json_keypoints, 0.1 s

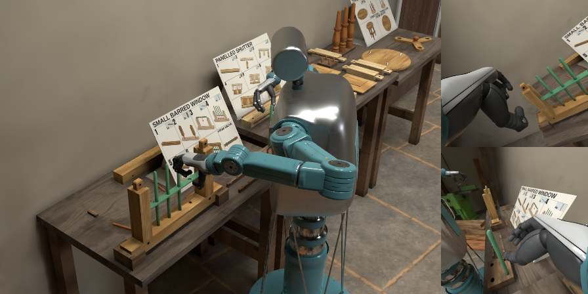R 235 -374 213, -36 68 -64, 89 46 0, 24, tips 15 27 125, 24 66 125, 6 67 125. L 362 402 352, 41 -11 -91, -87 23 -42, 28, tips 16 -17 107, 16 -77 107, 6 -44 74. Base. Camera -87 1843 1387, 20 -83 -52, -97 -23 0
{"right": {"points": [277.6, -455.6, 290.3, 215.5, -384.3, 213.2, 254.5, -363.9, 213.3], "thumb": [14.9, 27.3, 124.6], "index": [23.9, 66.3, 125.5], "middle": [6.5, 66.6, 125.2]}, "left": {"points": [312.5, 414.9, 460.6, 340.6, 407.6, 341.7, 382.9, 396.3, 362.2], "thumb": [16.1, -16.9, 106.6], "index": [16.1, -77.1, 107.4], "middle": [6.4, -43.5, 73.9]}, "base": [0.0, 0.0, 0.000]}

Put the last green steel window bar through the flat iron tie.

{"right": {"points": [272.6, -447.6, 282.3, 210.2, -376.4, 205.2, 249.8, -355.7, 205.3], "thumb": [15.1, 27.1, 124.6], "index": [24.0, 66.8, 125.5], "middle": [6.5, 66.5, 125.2]}, "left": {"thumb": [16.2, -17.0, 106.5], "index": [16.1, -76.9, 107.3], "middle": [6.4, -43.4, 73.2]}, "base": [0.0, 0.2, 0.000]}
